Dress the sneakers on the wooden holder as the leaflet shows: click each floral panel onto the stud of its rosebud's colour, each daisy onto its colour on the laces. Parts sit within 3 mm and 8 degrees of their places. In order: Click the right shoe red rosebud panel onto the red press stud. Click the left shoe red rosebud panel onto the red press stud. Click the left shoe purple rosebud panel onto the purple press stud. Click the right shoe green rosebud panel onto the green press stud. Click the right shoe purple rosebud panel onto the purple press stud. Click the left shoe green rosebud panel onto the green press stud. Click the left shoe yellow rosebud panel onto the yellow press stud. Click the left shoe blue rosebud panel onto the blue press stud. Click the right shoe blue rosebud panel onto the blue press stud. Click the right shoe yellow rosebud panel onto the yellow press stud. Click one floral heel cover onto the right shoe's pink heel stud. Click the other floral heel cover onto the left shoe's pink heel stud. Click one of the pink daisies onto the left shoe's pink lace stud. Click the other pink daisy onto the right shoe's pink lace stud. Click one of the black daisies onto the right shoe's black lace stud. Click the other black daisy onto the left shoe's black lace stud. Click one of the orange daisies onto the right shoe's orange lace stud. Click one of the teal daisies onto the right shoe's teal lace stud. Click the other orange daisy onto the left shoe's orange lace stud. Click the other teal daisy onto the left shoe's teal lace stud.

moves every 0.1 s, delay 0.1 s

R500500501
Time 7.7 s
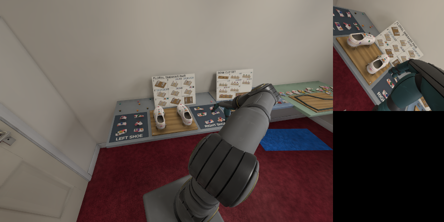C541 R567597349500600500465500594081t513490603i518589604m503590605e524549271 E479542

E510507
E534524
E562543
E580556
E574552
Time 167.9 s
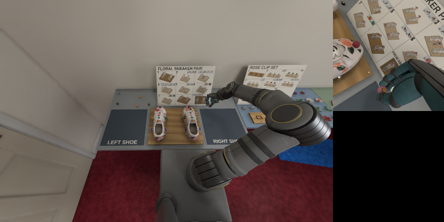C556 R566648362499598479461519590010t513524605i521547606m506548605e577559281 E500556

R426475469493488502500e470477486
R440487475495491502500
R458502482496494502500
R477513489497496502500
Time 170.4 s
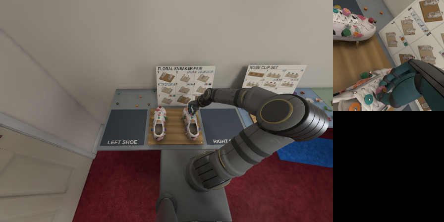C556 R542654350501596471456526586010t513524605i521547606m506548605e568554282 E500556

Rt501510497i499495498
hold
hold
R501503500500499501500t502516495i498493498m499495498
R500505499500498501500t503523492i497490496m499492496
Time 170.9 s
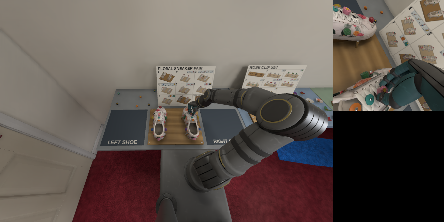C556 R542654350501596472456526586010t513524604i521546606m506547605e568554282 E500556

R500506499
R500507499
R500508498
R501508498
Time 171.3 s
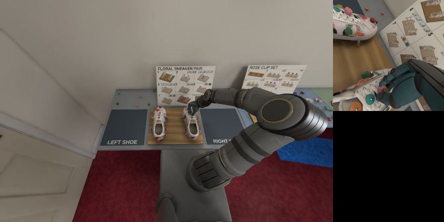C556 R542655350500596472454525585009t513524605i521545605m505546604e569554283 E500556

hold
hold
R501501500
R500498501
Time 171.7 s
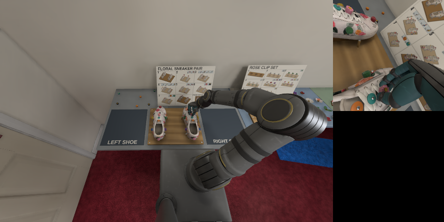C556 R542656350500596472454525585008t513525604i521545605m505546604e570554283 E500556

R500496502
R500494503
hold
hold
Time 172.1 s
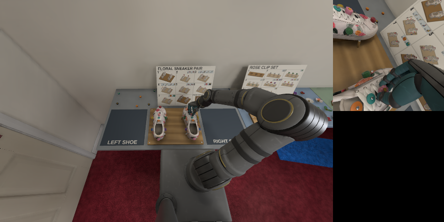C556 R542655349500596471454526585009t513525605i521546606m505547605e569554282 E500556

hold
R500495503t501512496i498495498m500496498
R500493504t500499500i500499500m500499500
R499484506500499500500i500501500m500501500
R495477509501499500500t500499500i500501500m500502500
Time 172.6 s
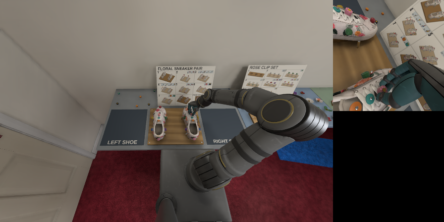C556 R542653350500596472454525585012t513523605i521547606m506547605e569554282 E500556

R486477512502498500500t500499500i500502500m500503500
R474484516502497500500t500495500i500510500m500508500
R456493524504495501500t500491500i500514500m500512500
R440501531505494501500t500487499i500517499m500516500
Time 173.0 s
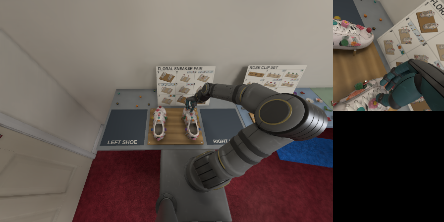C556 R534647355501597474451523584022t513519605i521554606m506554605e565553284 E500556

R430506535507493502500t500491500i499513500
R425509536508492502500t500496500
R424511535509491502500i499503500m500503500
R425513535509490502500
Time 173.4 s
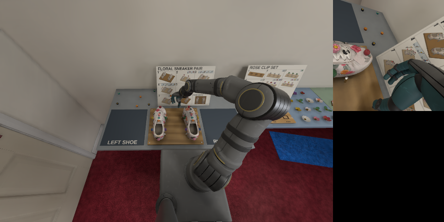C556 R510649367501598482443516581043t513511605i520567606m506566605e558557298 E500556

R425515535509490502500
R426518536509490502500
R428523535509491501500
R431529533509492501500
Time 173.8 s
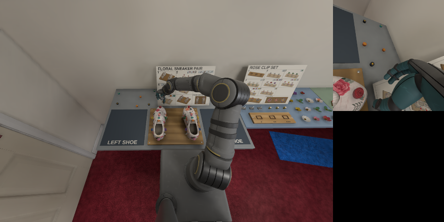C556 R485655380501600491434507575042t513512605i520567605m506567605e545567312 E500556

R442536527508494501500
R456540521506495501500
R474538513505496501500
R487531507
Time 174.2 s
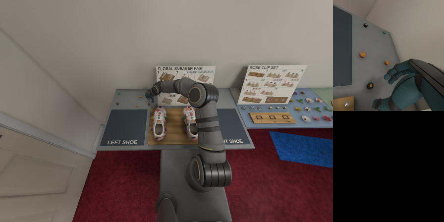C556 R469667388501600498429502571042t513512605i520567605m506567605e533580320 E500556

R496519503
R500509501
hold
hold
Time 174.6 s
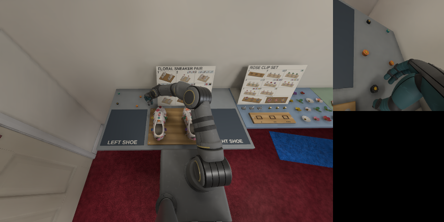C556 R467672388501600500428501570042t513512605i520567605m506567605e531583322 E500556

hold
R498505502t500504500i500497500m500497500
R495511503500501501500t500506500i500495500m500495500
R494518504i500495500
R495520503t500505500i500495500m500495500
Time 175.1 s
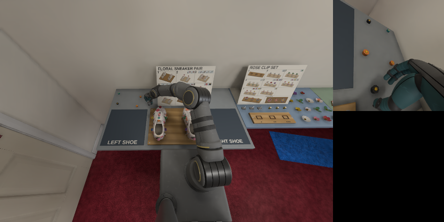C556 R466675389500600500429500570036t513515605i520564605m506563605e529586323 E500556

R497518502t500505500i500495500m500495500
R498514501i500495500m500495500
Rt500504500i500495500m500495500
Rt500505500i500494500m500495500
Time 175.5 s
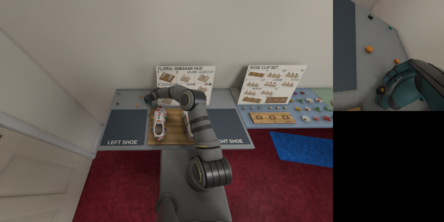C556 R465680390500600500429500570025t513520605i520558605m506558605e528590324 E500556

R501500500t500505500i500494500m500495500
Rt500505500i500494500m500495500
Rt500505500i500494500m500495500
Rt500505500i500494500m500495500
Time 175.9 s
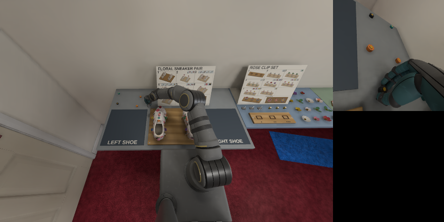C556 R465681390500600500429500570014t513525605i520552606m506552605e528590324 E500556

Rt500500499i500499500m500495500
Rt500505498i499497499m500499499
Rt501510497i499496498m500498498
Rt501512497i499495498m499498498
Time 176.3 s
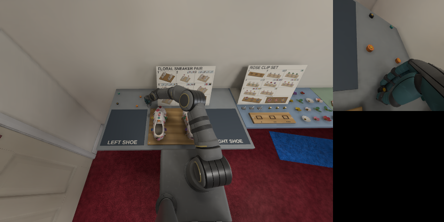C556 R465681390500600500429500570012t513525605i520549606m506550606e528590324 E500556

Rt501509498i500496499
R501497500
R503486499i499495498
R506472498499499499500
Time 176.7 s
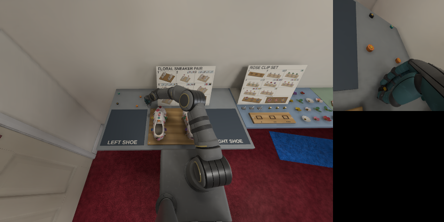C556 R465681390500600500429500570010t513527604i521550606m505550605e528589324 E500556

R518457493497498498500
R531449487495496497500e537466489
R549449480493495497500
R562454475492494497500t501509497m500496498
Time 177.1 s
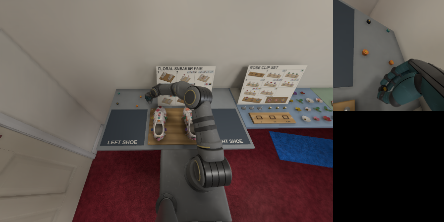C556 R469669388502600498428503569010t513527604i520550605m505550605e533582321 E500556

R572461471491493498500
R576466469490492499500
R578471469489491500500
R578473468489491501500
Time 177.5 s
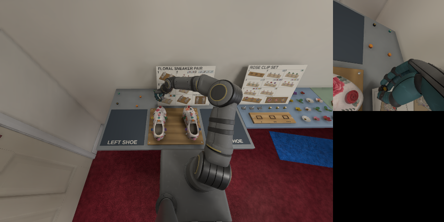C556 R494654377505599488422511562010t513527604i520550605m505550605e559569311 E500556

R579476468490492503500
R579478467491493504500
R580480467492493504500e547501460
R576484469492494505500e541504462
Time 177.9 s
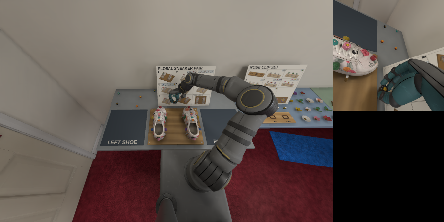C556 R521646366504598478417515553010t513527604i520550605m505550605e576567298 E500556

R561494474494495504500
R543506481496497503500
R523517489497498502500
R511521494
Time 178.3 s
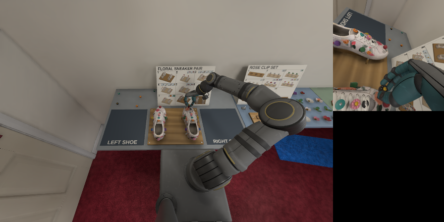C556 R540645358501596473414514548010t513527604i520550605m505550605e584569290 E500556

R504516498
hold
hold
R500500500
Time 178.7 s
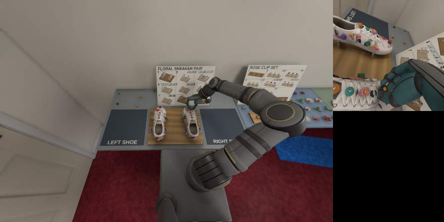C556 R542650357500596471413514547010t513527604i520550605m505550605e585571291 E500556

hold
R500501500
R500506498499501500500
R500512497499502500500
R499514496
R500512497
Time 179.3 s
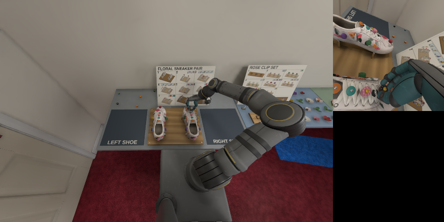C556 R542652356500596471414515548010t513527604i520550605m505550605e586572291 E500556

R500509498
R500507498
R500505498
R500504498
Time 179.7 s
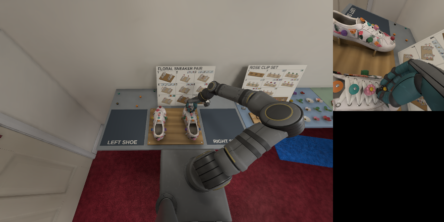C556 R541655355500596471414515549010t513527604i520550605m505550605e586573291 E500556

hold
R500502500
hold
Rt500509498i499494498m500498499
hold
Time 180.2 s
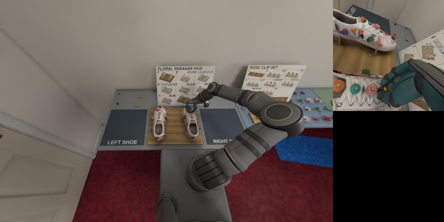C556 R541656355500596471414515549010t513527604i520549605m505550604e586573292 E500556

Rt501511497m500497499
R500503499t502518494i498491497m500493498
R500504499t503521492i498489496m500492497
R500505498t503521492
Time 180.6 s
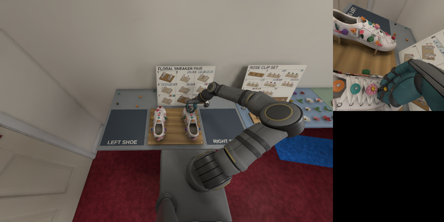C556 R541656355500596471414515549009t512527604i520548605m505549604e586573292 E500556

R500507498t503521492
R500507498
R500508497
R500507498
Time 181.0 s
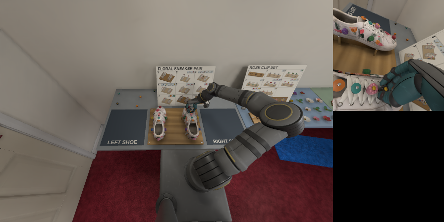C556 R541657355500596471414514549008t512527604i521548605m505549604e586573292 E500556

R500506498
R500503499
R500499500
R500497501
R500496501
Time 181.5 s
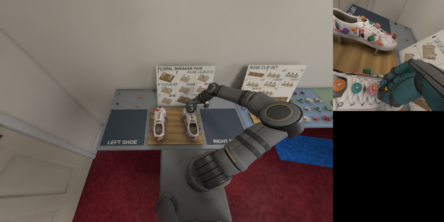C556 R541656355500596471414515549008t512527604i521548605m505549604e586573292 E500556

R500496501
hold
hold
R500496502t503516494i497492497m500493497
R499493502t501506499i499497499m500498499
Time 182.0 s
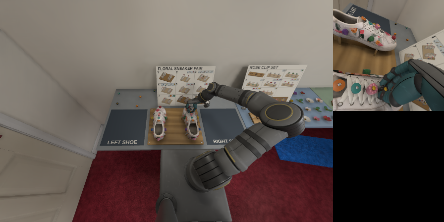C556 R541656355500596471414515549009t512528604i521548605m505550605e586573291 E500556

R499483505501499500500t500499500i500501500m500501500
R496474509502499500500t500499500
R487477517505499500500t500499500i500502500m500502500
R475487525507500500500t500494500i500508500m500507500
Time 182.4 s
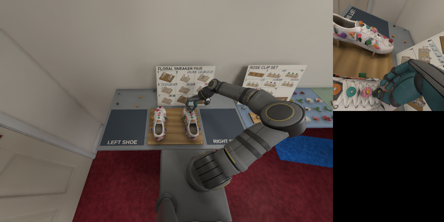C556 R540649358500596473414514548011t512526604i521549605m505551605e585571291 E500556

R462497534509500500500t500489500i500513500m500512500
R454503539510500500500t500487500i500516500m500514500
R456505537508499500500
R464505530i499507500
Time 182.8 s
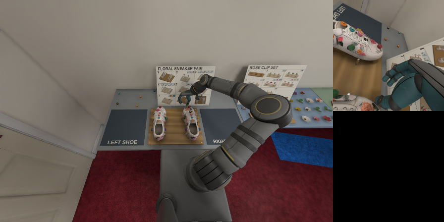C556 R527649370500598483413509549037t512515605i521564605m505564605e579572300 E500556

R479503518503500501500
R490501508
hold
hold
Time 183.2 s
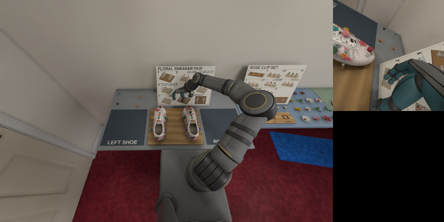C556 R521650374500599485413507549042t512512605i520567605m505566605e576574305 E500556

hold
hold
B500505500
B500514500
B500525500
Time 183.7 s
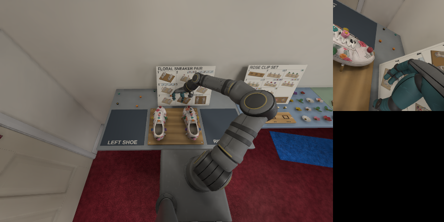C556 R521650374499599485413507549042t512512605i520567605m505566605e575574304 E500556

B500535499
B500544499
B500552499
B499559499
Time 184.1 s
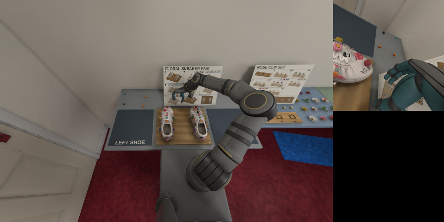C556 R521650374499599485413507549042t512512605i520567605m505566605e576574304 E500556

B499565499
B500570499
B500573499
B500574499
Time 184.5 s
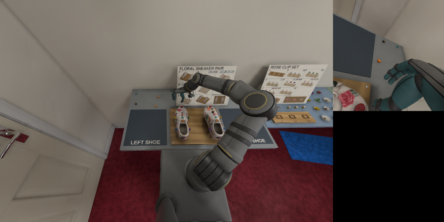C556 R521650374499599485413507549042t512512605i520567605m505566605e576574304 E500556

R500500500 B499573499
B500571499
B500568499
B500563499
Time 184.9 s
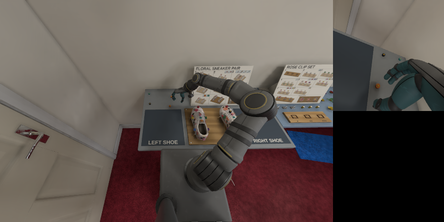C556 R521650374499599485413507549042t512512605i520567605m505566605e576574305 E500556

B499556499
B499548500
B500540500
B500530500
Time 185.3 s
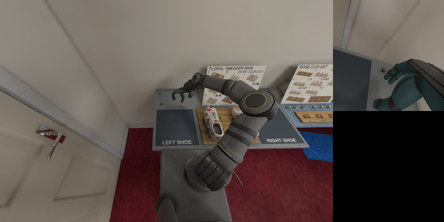C556 R521650374500599485413507549042t512512605i520567605m505566605e577574305 E500556

B500520499
hold
hold
hold
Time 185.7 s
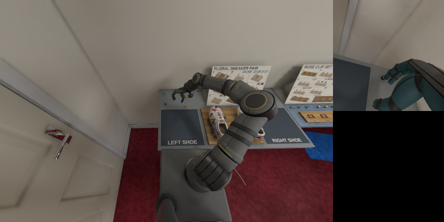C556 R521650374499599485413507549042t512512605i520567605m505566605e577574304 E500556

hold
hold
R492506506501500500500
R483513514502500500500
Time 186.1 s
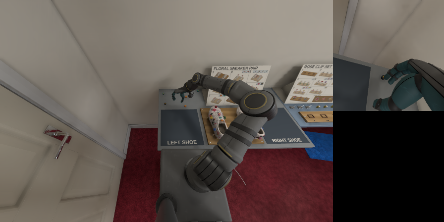C556 R521650375499599486413507549042t512512605i520567605m505566605e576574305 E500556

R468527526506499500500
R457538534510499500500
R454544536512498499500
R458542533511499499500
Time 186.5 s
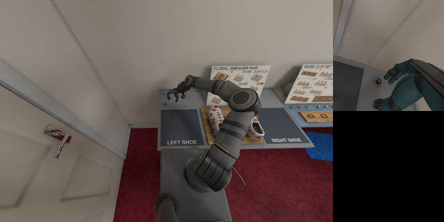C556 R508661385500600494413503549042t512512605i520567605m505566605e568582315 E500556

R471534523
R485526512504500500500
R495516504
hold
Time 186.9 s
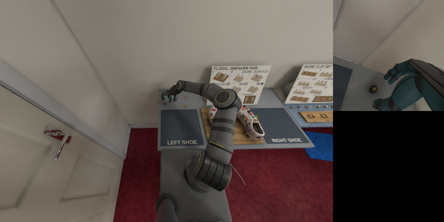C556 R501671390500600499412501548042t512512605i520567605m505566605e562590321 E500556

hold
hold
R501500500
R500501501500501500500t500504500i500497500m500498500
R498506501500505500500t500506500i500495500m500495500
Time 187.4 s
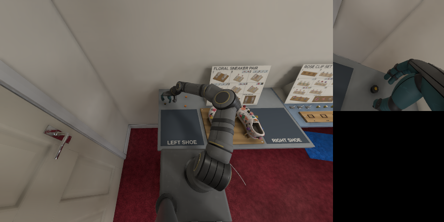C556 R501672391500600500412500548042t512512605i520567605m505566605e562590321 E500556

R494511502500509501500
R493517502501511501500t500505500i500495500m500495500
R493520502501511500500t500505500i500495500m500495500
R496519501i500495500m500495500
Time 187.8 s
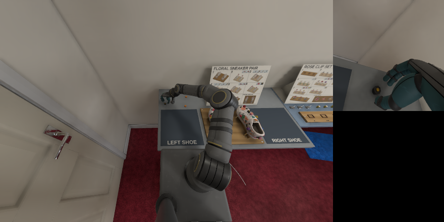C556 R499677391500600500418500558029t512519605i520560605m505560605e559590322 E500556

R498514501500504500500t500504500i500495500m500495500
R500508500t500505500i500495500m500495500
Rt500505500i500495500m500495500
R500501500t500505500i500495500m500495500
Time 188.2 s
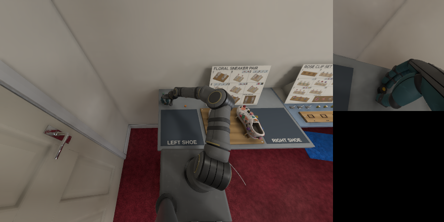C556 R498681392500600500420500561018t513524605i520554605m505554605e557591323 E500556

Rt500505500i500495500m500495500
Rt500505500i500495500m500495500
Rt500501500i500499500m500495500
Rt500504499i500498500m500499500
